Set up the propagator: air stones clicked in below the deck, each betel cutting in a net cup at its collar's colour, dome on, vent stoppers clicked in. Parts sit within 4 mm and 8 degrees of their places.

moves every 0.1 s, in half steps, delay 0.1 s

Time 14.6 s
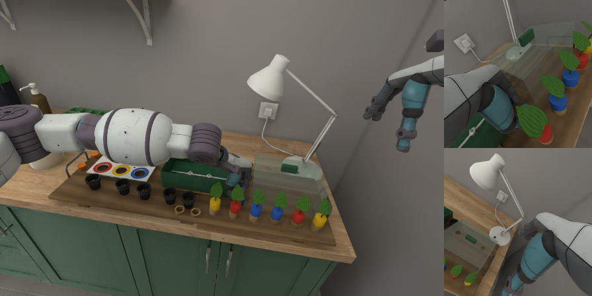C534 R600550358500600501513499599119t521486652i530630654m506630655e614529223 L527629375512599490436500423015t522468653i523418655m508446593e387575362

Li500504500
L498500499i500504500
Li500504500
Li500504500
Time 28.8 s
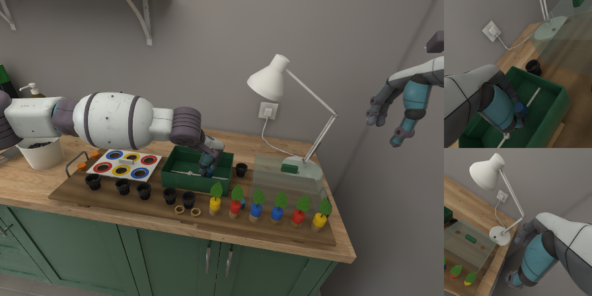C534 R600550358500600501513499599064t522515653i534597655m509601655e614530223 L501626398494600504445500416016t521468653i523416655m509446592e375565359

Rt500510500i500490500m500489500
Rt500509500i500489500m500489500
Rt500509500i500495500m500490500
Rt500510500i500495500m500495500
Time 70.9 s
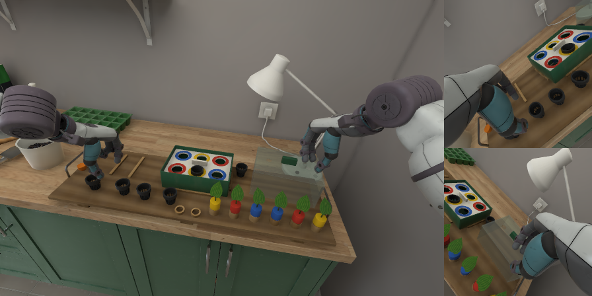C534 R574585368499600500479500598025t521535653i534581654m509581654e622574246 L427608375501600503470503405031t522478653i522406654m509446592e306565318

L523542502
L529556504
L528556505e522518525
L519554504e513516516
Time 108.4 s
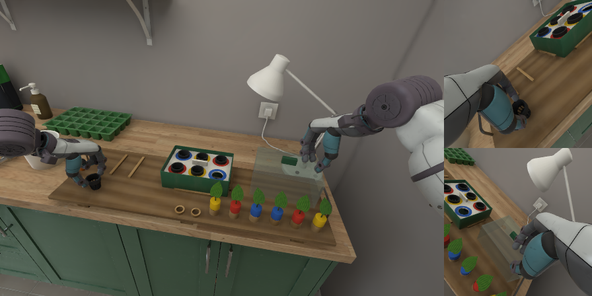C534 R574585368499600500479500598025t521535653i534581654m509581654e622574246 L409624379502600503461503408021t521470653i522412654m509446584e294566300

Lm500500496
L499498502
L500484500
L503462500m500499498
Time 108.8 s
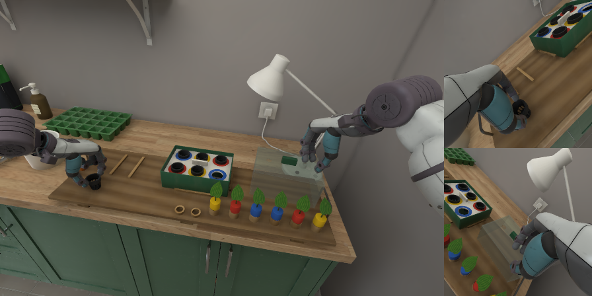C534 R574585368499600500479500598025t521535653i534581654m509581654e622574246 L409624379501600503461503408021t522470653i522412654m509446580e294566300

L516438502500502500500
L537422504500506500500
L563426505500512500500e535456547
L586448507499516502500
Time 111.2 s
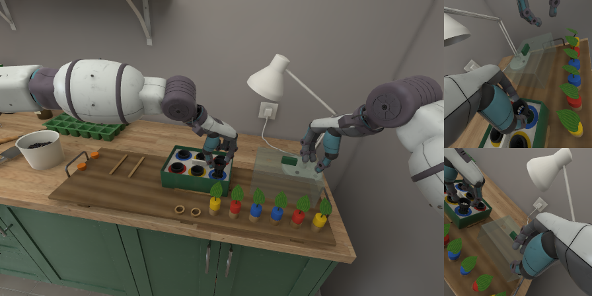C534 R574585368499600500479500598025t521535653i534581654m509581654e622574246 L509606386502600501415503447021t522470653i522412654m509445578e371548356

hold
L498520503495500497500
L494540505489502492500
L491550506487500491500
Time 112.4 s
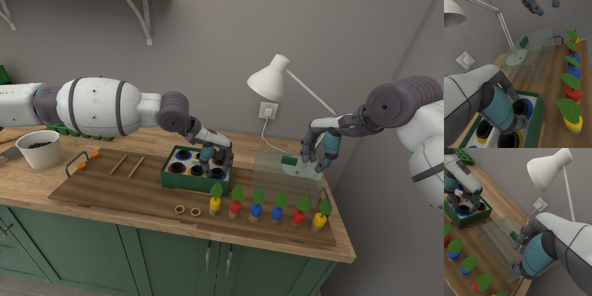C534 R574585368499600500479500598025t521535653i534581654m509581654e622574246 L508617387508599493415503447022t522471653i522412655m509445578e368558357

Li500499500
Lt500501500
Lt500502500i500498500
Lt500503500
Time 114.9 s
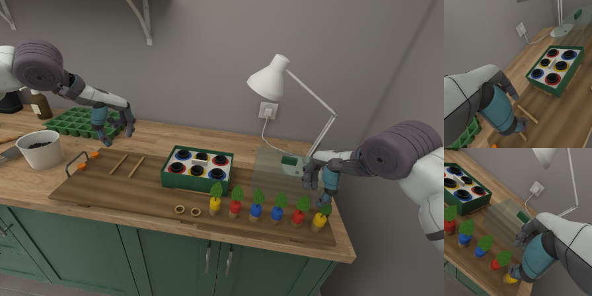C534 R575600354499600500496500600043t521527653i534590654m509590654e624574227 L425590390503600499444501417028t522475653i522409655m509446593e308551316

R500500500 L387472504499484504500
L402478504499486504500
L422482503500488503500
L457488502
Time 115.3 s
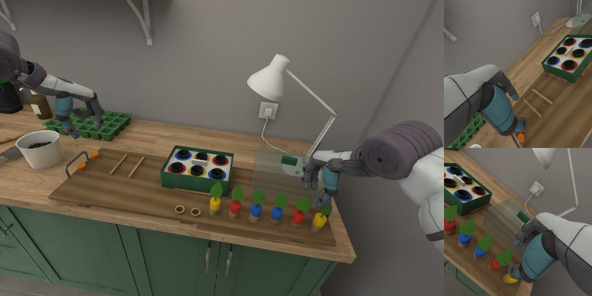C534 R574600354499600500496500600043t521527653i534590654m509590654e624574227 L405585391501600500452500412028t522475653i522409655m509446593e299555305

L484496501
hold
hold
hold
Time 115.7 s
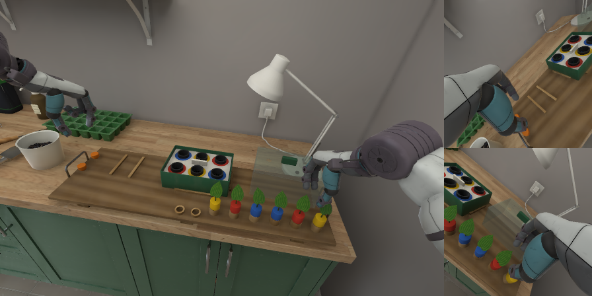C534 R575600354499600500496500600043t521527653i534590654m509590654e624574227 L403585391500600500453500412028t522475653i522409655m509446593e298555304

hold
R493518500
R487536498
R481550499
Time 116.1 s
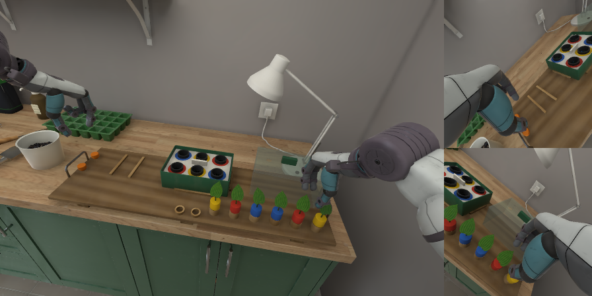C534 R573604354499600500496500600043t521527653i534590654m509590654e624575227 L403585391500600500453500412028t522475653i522409655m509446593e298555304

R481552499
R482554497
R486552495
R491546496
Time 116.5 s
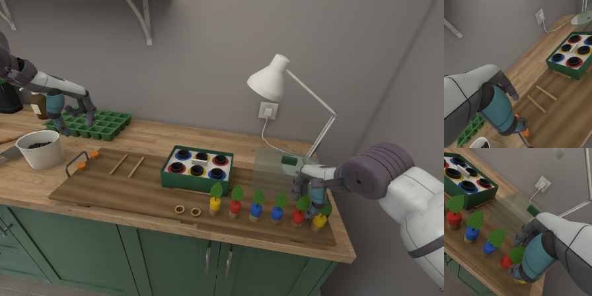C534 R570614353499600500496500600043t521527653i534590654m509590654e624576226 L403585391500600500453500412028t522475653i522409655m509446593e298555304

R496536495t500502500i500499500m500498500
R497522498t500505500i500496500m500495500
R498510499t500505500
Rt500505500i500496500m500495500
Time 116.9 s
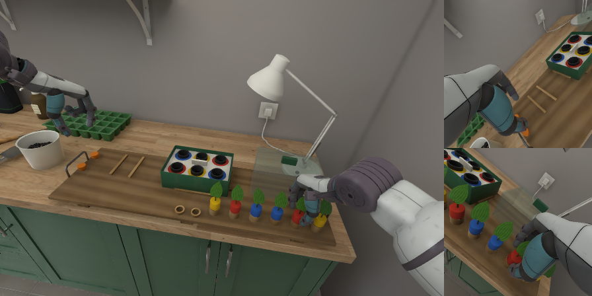C534 R569620353499600500496500600035t521531653i534586654m509586654e624576225 L403585391500600500453500412028t522475653i522409655m509446593e298555304

R500502500t500504500i500496500m500495500
Rt500504500i500496500m500495500
Rt500504500i500496500m500495500
R500498500t500504500i500496500m500499500
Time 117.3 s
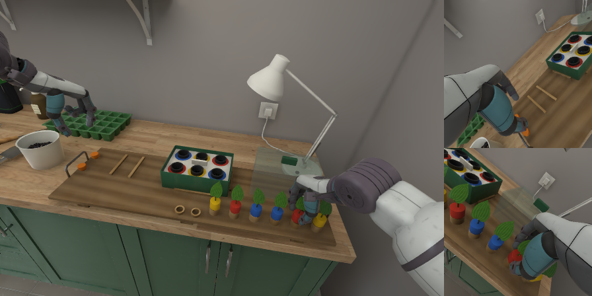C534 R569620353499600500496500600026t522535653i534582654m509581655e624576225 L403585391500600500453500412028t522475653i522409655m509446593e298555304

Rt500499500i500496500
R500492500t500502499i499500500m500498499
R500472500t500506499i499499500m500496499
R499446502t501509498i499499499
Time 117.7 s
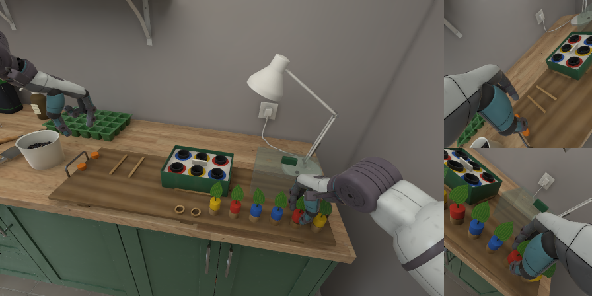C534 R569618353499600500496500600025t522535653i533581655m509580654e624576225 L403585391500600500453500412028t522475653i522409655m509446593e298555304

R494420505498498499500i500498499
R485404514498492499500i500497499m500496498
R467406533500484500500i500496499m500495498e500494569
R449422552500474500500t500508498
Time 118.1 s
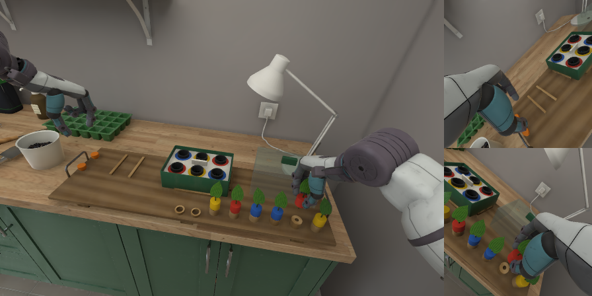C534 R566600355499600500490500600024t522536653i534581654m509580654e624575233 L403585391500600500453500412028t522475653i522409655m509446593e298555304

R432448569500470500500t500509498i499495499m500495498
R423472575498470499500
R417486579500470500500
R417490579500470500500
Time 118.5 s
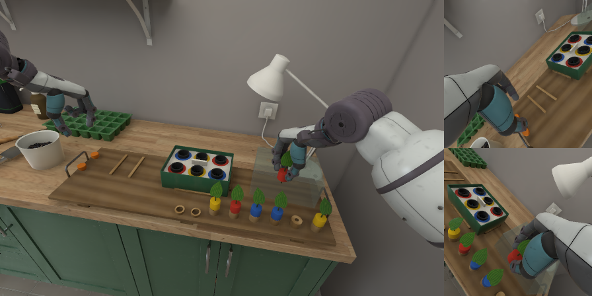C534 R551592370500600499469500595023t522536653i533580654m509580654e620576257 L403585391500600500453500412028t522475653i522409655m509446593e298555304

R417490579500470500500e465502612
R417488579502470501500e459500610
R416488578502470501500e455498605 Le500492497
R417492576502470501500
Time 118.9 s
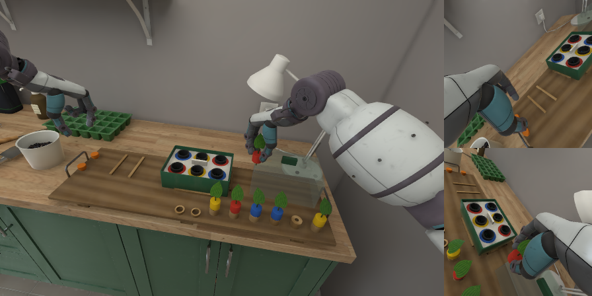C534 R534590386500600499449501586023t522536653i533580654m509580654e612577281 L403585391500600500453500412028t522475653i522409655m509446593e298555304

R417490579503470500500
R419502577501470498500
R424522573500470500500
R435546562502474501500e448520566
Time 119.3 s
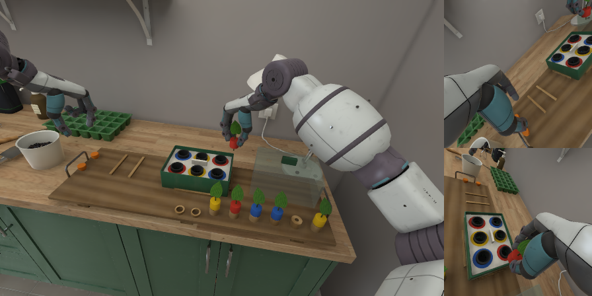C534 R517590402500600499432501573023t522536653i533580654m509580654e599578302 L403585391500600500453500412028t522475653i522409655m509446593e298554304

R458564539502484501500e470526535
R480562518e491524509
R498542503
hold
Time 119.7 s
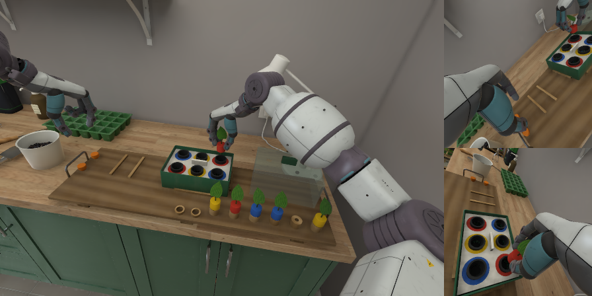C534 R511602408500600499427501568023t522536653i533580654m509580654e595582306 L403585391500600500453500412028t522475653i522409655m509446593e298554304

hold
hold
R500520500
R501536498
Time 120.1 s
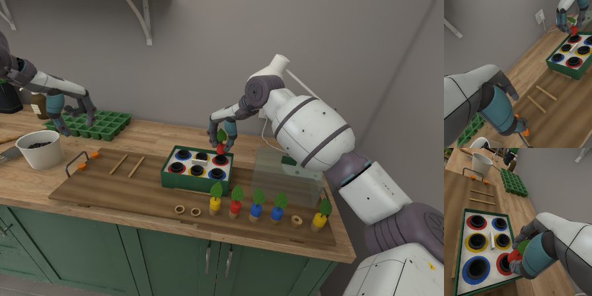C534 R511603408500600500427500568023t522536653i533580654m509580654e595583306 L403585391500600500453500412028t522475653i522409655m509446593e298554304

R501544498
R501536498t500507498i500497499m499496499
R500526500t500502500i500499500m500499500
R498514499t500499500i500501500m500501500
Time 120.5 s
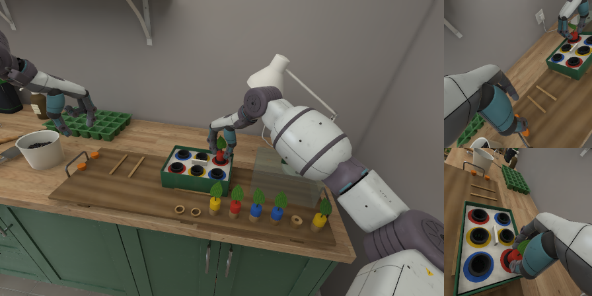C534 R511611408500600500427500568024t522536653i534580654m509580654e596587304 L403585391500600500453500412028t522475653i522409655m509446593e298554304

R498506499
Rt500499500i500501500m500501500
Ri500501500m500501500
Rt500497500i500503500m500503500
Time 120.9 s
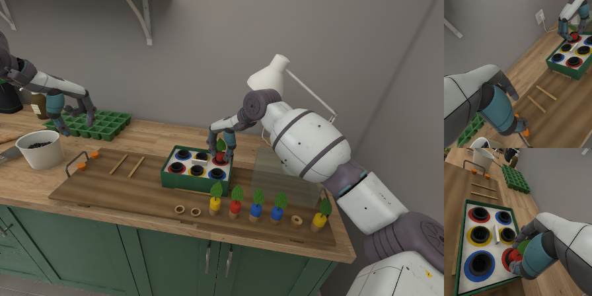C534 R511611407500600500427500568027t521534653i534582655m509581655e596587304 L403585391500600500453500412028t522475653i522409655m509446593e298554304

Rt500496500i500504500m500504500
Rm500504500
Rt500500499i500499500m500501500
R498484503t500498500i500502500m500503500
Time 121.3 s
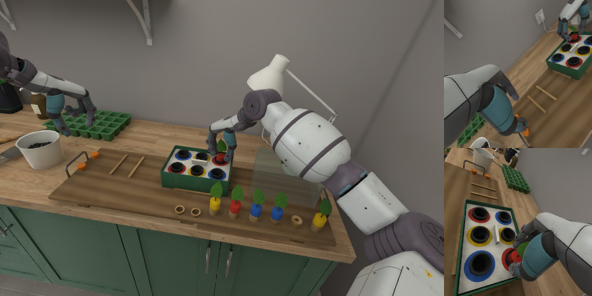C534 R511611407500600500427500568034t521531653i534585655m509586655e596587304 L403585391500600500453500412028t522475653i522409655m509446593e298554304

R497462505t500496500i500505500m500504500
R495432504i500505500e494462513
R497410500t500499500i500501500m499500500
R500392500t500499500i500501500m500501500
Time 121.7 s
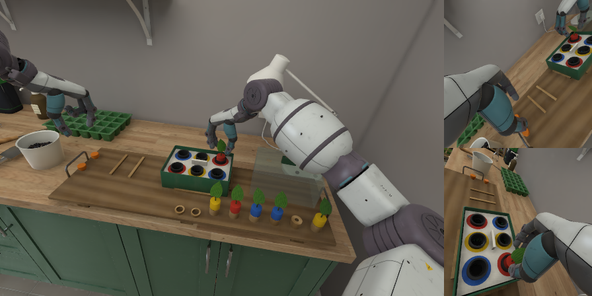C534 R510599408500600500427500568041t521527653i534589655m509589655e595581306 L403585391500600500453500412028t522475653i522409655m509446593e298555304

R501392496i499500500
R501406474i500501500m500501500
R502430448500502500500e518464478
R504474422500506500500
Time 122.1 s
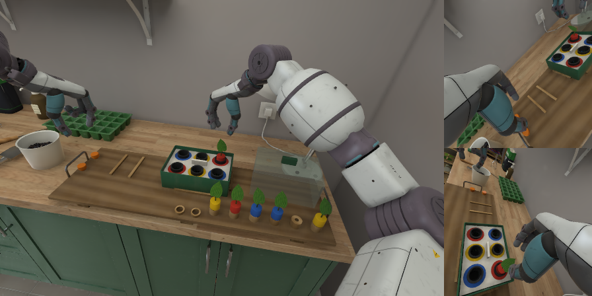C534 R510580403500600500427500569042t521527653i534590655m509590655e595573306 L403585392500600500453500412028t522475653i522409655m509446593e298554304

R504518407500506500500i500499500
R505552403498506499500
R506560409
R503562409499504502500e549524424
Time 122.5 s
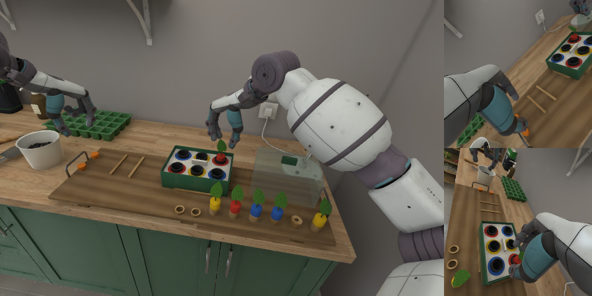C534 R511587384501600501430500572042t521527653i534589655m509590655e605576293 L403585391500600500453500412028t522475653i522409655m509446593e298554304

R503560409499504502500e544516423
R503552416499504502500
R501542432497504500500
R502528460
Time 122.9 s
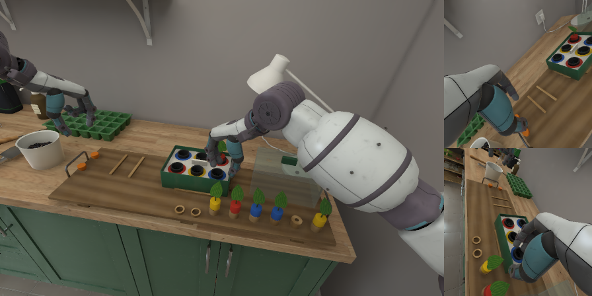C534 R512598367500600501432500574042t521527653i534589655m509590655e612580279 L403585391500600500453500412028t522475653i522409655m509446593e298554304

R500512486
R500502500499500502500
hold
R500500500
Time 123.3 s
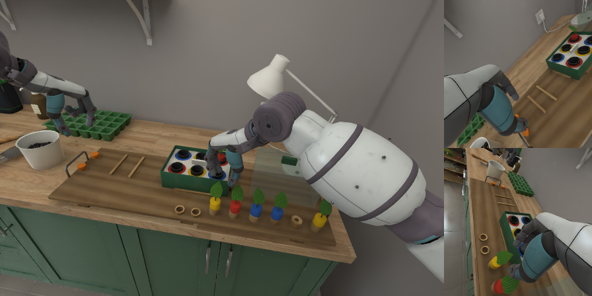C534 R512599365500600500433500574042t521527653i534589655m509590655e613580277 L403585392500600500453500412028t522475653i522409655m509446593e298554304

R496514495
R490532490
R485548487
R482552485
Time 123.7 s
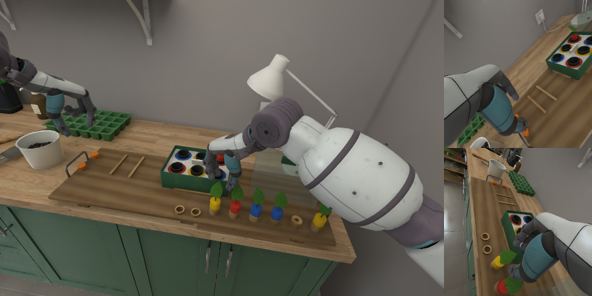C534 R510605364500600500433500574042t521527653i534589655m509590655e613582277 L403585391500600500453500412028t522475653i522409655m509446593e298554304

R483554486
R488554486e501512491
R493550490
R495538494t500501500i500499500m500499500
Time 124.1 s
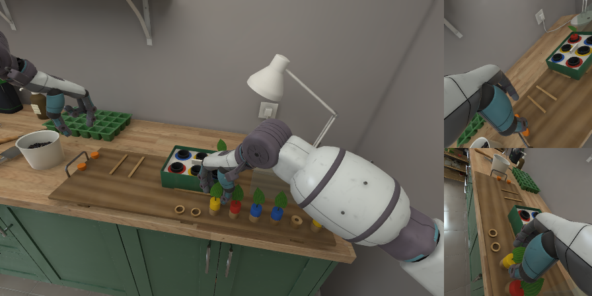C534 R507616361500600500433500574042t521527653i534589655m509590655e614585275 L403585391500600500453500412028t522475653i522409655m509446593e298554304

R497526498t500504500i500496500m500495500
R500514500t500505500i500495500
Rt500504500i500495500m500495500
Rt500504500i500495500m500495500
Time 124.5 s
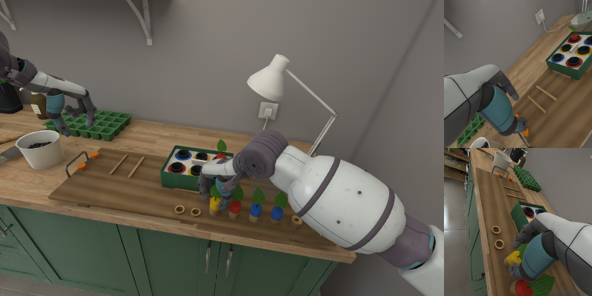C534 R507619361500600500433500574033t521531653i533584655m509585655e614587274 L403585391500600500453500412028t522475653i522409655m509446593e298554304

Rt500504500i500495500m500495500
Rt500504500i500495500m500495500
Rt500504500i500495500m500495500
R500498500t500499500i500495500m500500499
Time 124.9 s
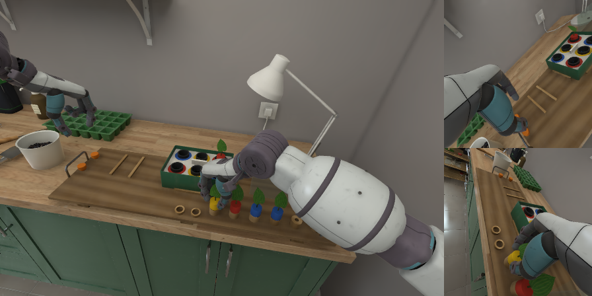C534 R507619361500600500433500574025t521534654i534578655m509580655e614587274 L403585391500600500453500412028t522475653i522409655m509446593e298554304

R500496500t500502500i500499500m500498499
R500480500t500507498i500499499m500497498
R499458502t501509498m500496499
R498432510i499498499
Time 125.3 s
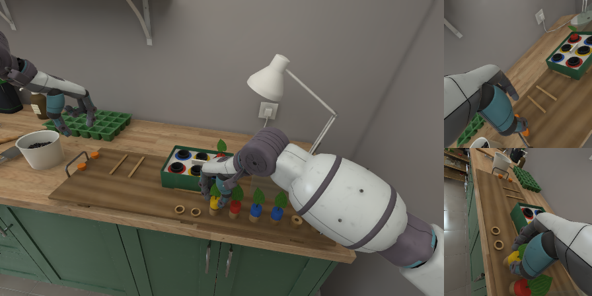C534 R507615361500600500433500574023t522535653i534578654m509580654e614586275 L403585391500600500453500412028t522475653i522409655m509446593e298554304

R493418524500498500500i499497499m500496499e486468537
R486424551
R479444575498496499500
R473468594498494499500t500509498
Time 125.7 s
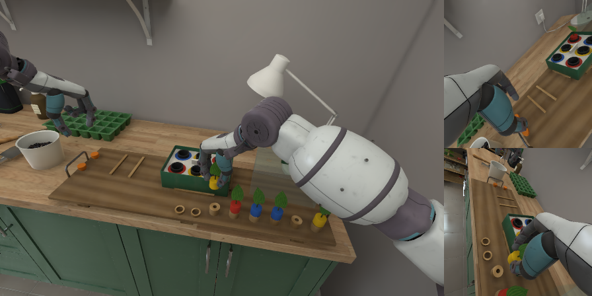C534 R504600370499600500432500573023t522535653i533577654m509580655e609581286 L403585391500600500453500412028t522475653i522409655m509446593e298554304

R473486601501494498500i500496499m500495498
R473496601503496500500t500510498e451498573
R471498600503496500500e448494571
R471500600503496500500e442496572
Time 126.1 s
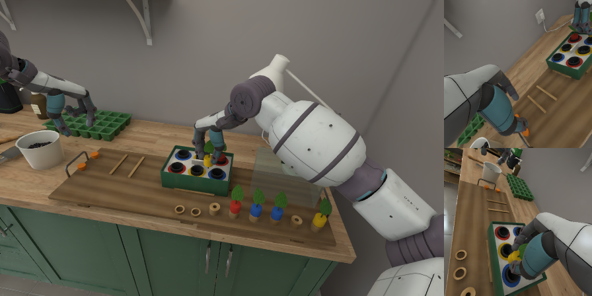C534 R499598391500600499429500570023t522535653i534577654m509579654e598580302 L403585391500600500453500412028t522475653i522409655m509446593e298554304

R471504600501494498500e444498566
R476514586
R483522566503498500500
R492520536
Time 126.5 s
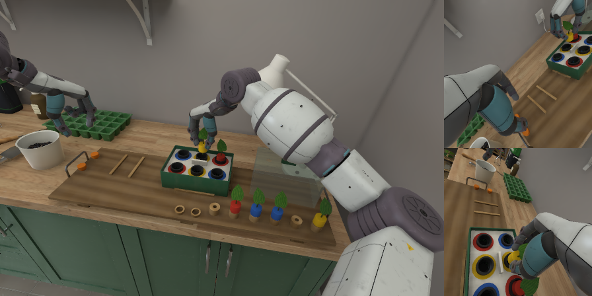C534 R494600408500600499427501568023t521535653i534577654m509579654e588581314 L403585392500600500453500412028t522475653i522409655m509446593e298554304

R499510512
hold
hold
R500520500
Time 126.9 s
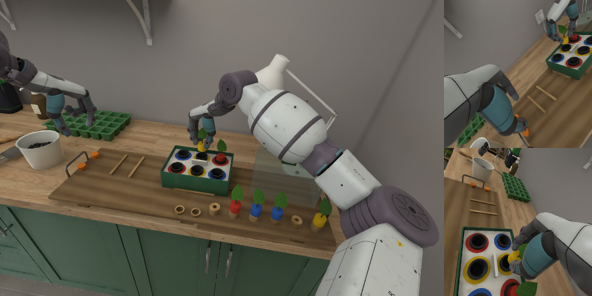C534 R493601410500600500427500568023t521535653i534577654m509579654e587581315 L403585391500600500453500412028t522475653i522409655m509446593e298554304

R499540502
R499548502
R502540501t501507498i499497499m500496499
R501526498t500502500i500499500m500499500
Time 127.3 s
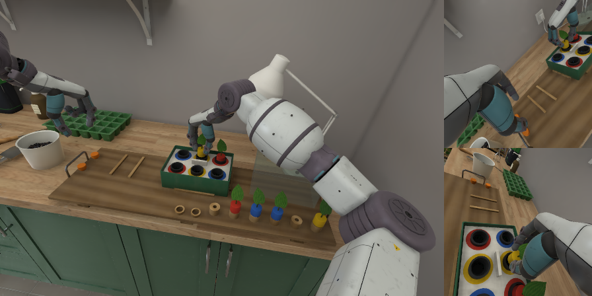C534 R493609410500600500427500568023t522535653i534577654m509580654e587585314 L403585391500600500453500412028t522475653i522409655m509446593e298554304

R500516497t500499500i500501500m500501500
R500506500
Ri500501500m500501500
Rt500499500i500501500m500501500 L500500500
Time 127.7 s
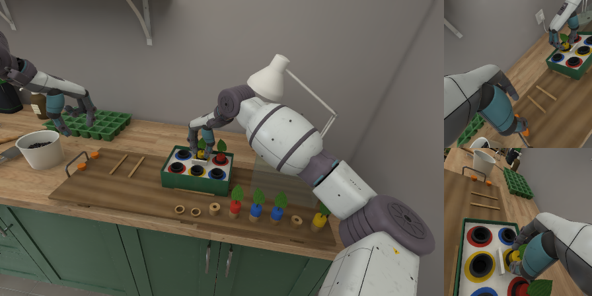C534 R493611410500600500427500568026t521533653i534578654m509581655e588587313 L403585391500600500453500412028t522475653i522409655m509446593e298554304

Rt500497500i500504500m500503500
Rt500495500i500507500m500506500
R498500499t500497500m500504500
hold
